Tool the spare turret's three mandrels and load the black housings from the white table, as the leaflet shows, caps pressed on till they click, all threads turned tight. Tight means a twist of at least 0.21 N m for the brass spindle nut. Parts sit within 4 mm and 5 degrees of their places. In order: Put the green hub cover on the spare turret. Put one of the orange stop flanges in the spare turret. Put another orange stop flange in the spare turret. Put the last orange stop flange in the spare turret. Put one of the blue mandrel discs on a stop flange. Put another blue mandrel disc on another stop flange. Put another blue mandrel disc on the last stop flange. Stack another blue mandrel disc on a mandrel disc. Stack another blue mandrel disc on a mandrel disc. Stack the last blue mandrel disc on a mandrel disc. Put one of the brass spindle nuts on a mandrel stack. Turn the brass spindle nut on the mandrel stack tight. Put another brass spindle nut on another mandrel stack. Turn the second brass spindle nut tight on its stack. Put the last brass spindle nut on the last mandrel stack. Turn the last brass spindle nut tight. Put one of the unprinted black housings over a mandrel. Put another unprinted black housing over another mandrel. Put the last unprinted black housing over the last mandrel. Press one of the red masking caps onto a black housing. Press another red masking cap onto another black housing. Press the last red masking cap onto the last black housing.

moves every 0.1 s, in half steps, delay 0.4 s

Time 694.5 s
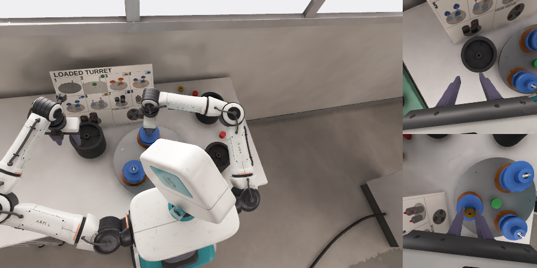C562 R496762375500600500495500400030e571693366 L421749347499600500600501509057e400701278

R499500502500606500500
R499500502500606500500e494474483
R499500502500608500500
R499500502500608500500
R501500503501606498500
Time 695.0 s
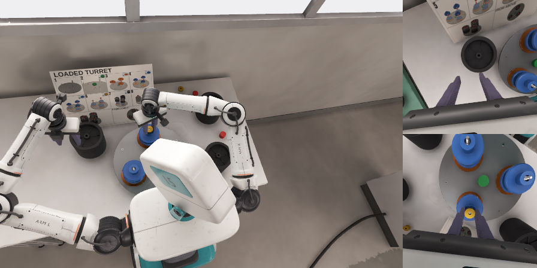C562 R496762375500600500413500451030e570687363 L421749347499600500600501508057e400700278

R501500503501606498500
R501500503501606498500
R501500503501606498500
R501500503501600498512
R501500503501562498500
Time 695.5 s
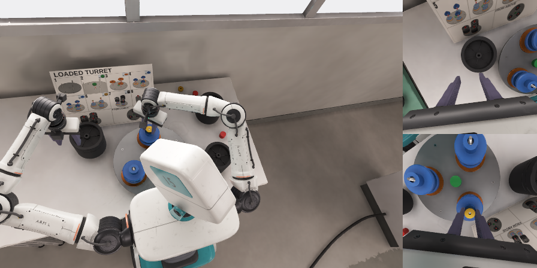C562 R496762375500600500412500547030e568681359 L421749347499600500600500509057e400701278

R501500503501522498500
hold
R500500500
hold
hold
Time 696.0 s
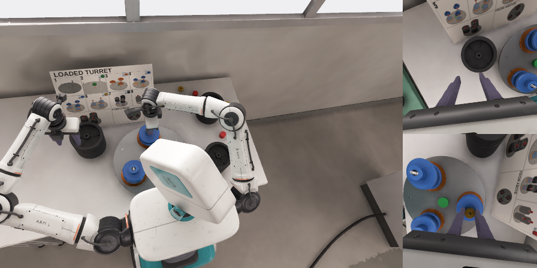C562 R496762375500600500479500598030e566676355 L421749347499600500600500509057e400701278

hold
R500500500500454500500
R500500500500410500500
R502500501498396499500e510520519
R500500500498394499500
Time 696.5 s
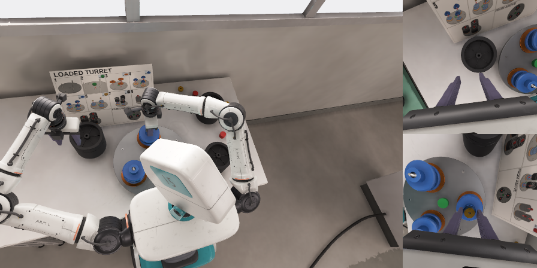C562 R496762376500600500481500598042e565676354 L421749347499600500600501508057e400701278

R500500500500394500500
R500500500499394502500
R500500500499394502500
R500500500500394500500
R500500500500394500500
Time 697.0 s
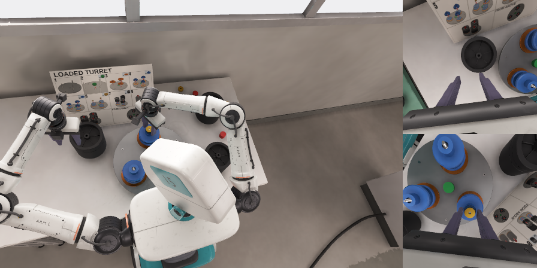C562 R496762376501600500420501560042e567680358 L421749348499600500600501508057e400701278

R500500500500394500500
R499500502500394500500e504514508
R500502500500394500500
R500500500500392500500
R502500501500392500500
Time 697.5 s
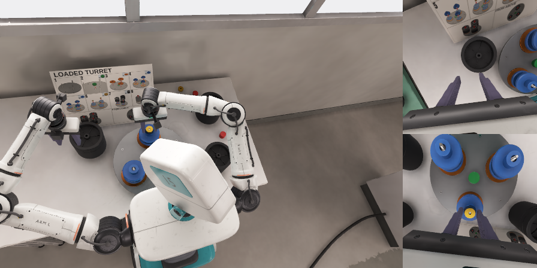C562 R496762375500600500406500465042e569687363 L421749347499600500600500508057e400701278

R500500500499394502500
R500502500500394500500
R500500500500394500500
R500500500500394500500
R500500500500394500500e499510504
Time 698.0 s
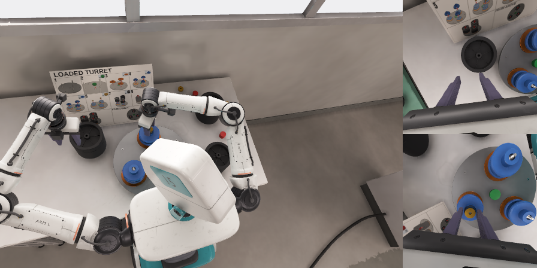C562 R496762376500600500481500402042e570692366 L421749347499600500600501508057e400700278

R500500500500394500500
R500500500500394500500
R500502500500394500500
R500500500500394500500
R500500500501394498500
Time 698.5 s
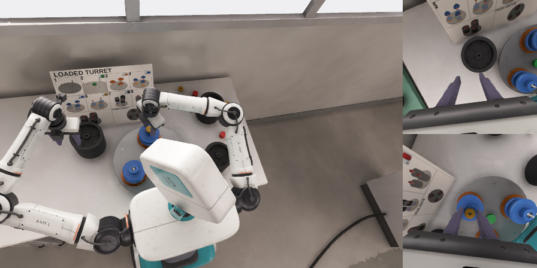C562 R496762376500600500572500431042e571697368 L421749348499600500600501508057e400700277

R500500500501394498500
R500500500500400500500
R500500500500438500500
R500500500500478500500
hold
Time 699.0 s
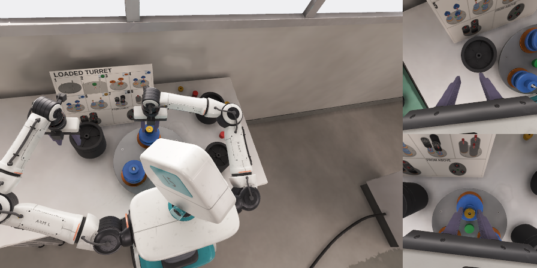C562 R496762376500600500597500524042e571701369 L421749347499600500600501508057e400700278

R500500500500500500477
hold
hold
hold
R502500501
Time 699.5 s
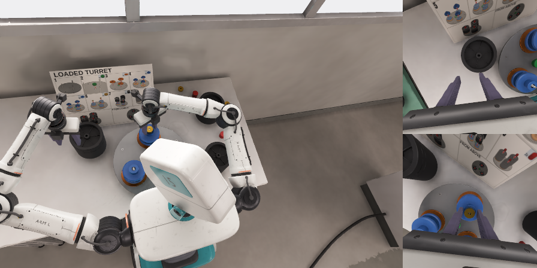C562 R496762376500600500575500566042e571703369 L421749347499600500600500508057e400700278

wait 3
R502500501501546498500e500488496
R502500501501590498500
R502500501501606498500
R502500501501608498500
R500500500500606500500
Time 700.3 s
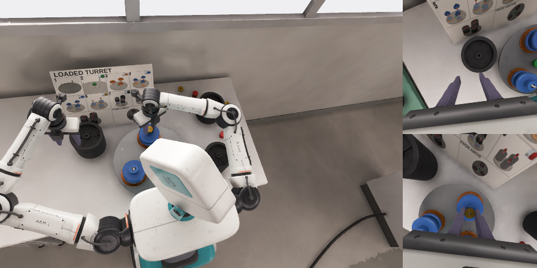C562 R496762376500600500578500563030e571703369 L421749347499600500600500508057e400700278

R500500500500606500500
R500500500498606499500e498480493
R500500500498606499500
R500500500500608500500
R500500500501608498500
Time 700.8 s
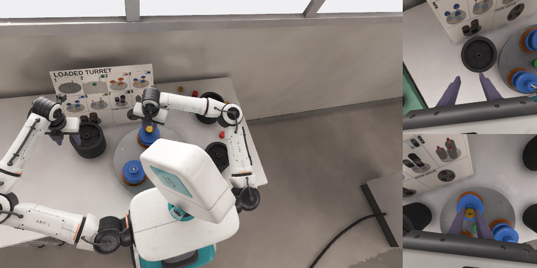C562 R496762376500600500595500470030e571699368 L421749347499600500600500508057e400701278

R500500500501606498500
R499500502500606500500
R499500502500606500500
R499500502500606500500e495476490
R499500502500606500500
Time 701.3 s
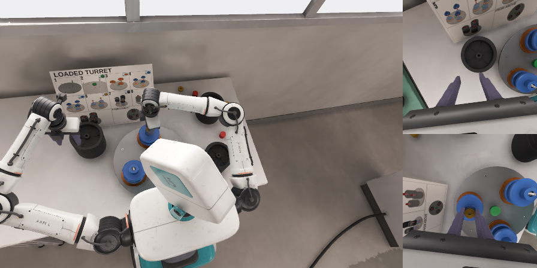C562 R496763375500600500525500403030e571695367 L421749347499600500600501508057e400701278

R499500502500608500500
R499500502500608500500
R499500502500606500500
R499500502500606500500
R499500502500606500500
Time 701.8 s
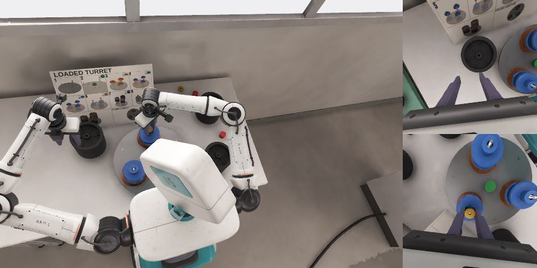C562 R496763375500600500432500427030e570690364 L421749347499600500600501508057e400700278

R501500503500606500500e492474482
R501500503500608500500
R501500503500608500500
R501500503501606498500
R501500503501606498500
